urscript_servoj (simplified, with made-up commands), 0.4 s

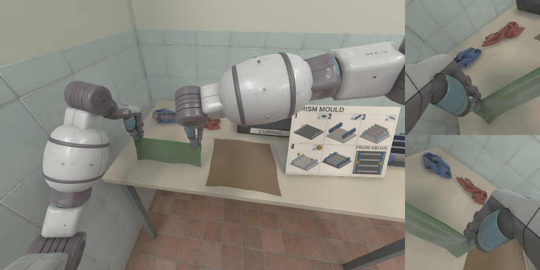R joints 128 21 -109 113 58 -78 104, 675 85 162, 0 0 -100, 100 -7 0, 0, tips 19 47 153, 33 60 154, 6 63 154. L joints 52 26 2 118 29 -106 8, 692 329 163, 0 0 -100, -100 6 0, 0, tips 23 -46 154, 34 -64 155, 6 -61 153. Torso joints 461. Base. Head 6 40. Camera 210 8 589, 76 7 -64, 10 -100 0
right: servoj([2.2307, 0.3647, -1.8987, 1.9710, 1.0082, -1.3601, 1.8086])
right: rq_move(255)
right: set_thumb([0.019, 0.047, 0.153])
right: set_index([0.033, 0.060, 0.154])
right: set_middle([0.006, 0.063, 0.154])
left: servoj([0.9032, 0.4451, 0.0386, 2.0640, 0.4982, -1.8510, 0.1418])
left: rq_move(255)
left: set_thumb([0.023, -0.046, 0.154])
left: set_index([0.034, -0.064, 0.155])
left: set_middle([0.006, -0.061, 0.153])
set_torso([0.461])
set_base([0.000, 0.000, 0.0000])
set_head([0.0978, 0.6994])

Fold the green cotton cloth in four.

right: servoj([2.1954, 0.3517, -1.9287, 1.9143, 0.9748, -1.3181, 1.7939])
right: set_thumb([0.025, 0.075, 0.142])
right: set_index([0.028, 0.043, 0.147])
right: set_middle([0.007, 0.056, 0.150])
left: servoj([0.8877, 0.4352, 0.0191, 2.0034, 0.4746, -1.7802, 0.1229])
left: rq_move(254)
left: set_thumb([0.024, -0.078, 0.142])
left: set_index([0.028, -0.042, 0.146])
left: set_middle([0.006, -0.054, 0.149])
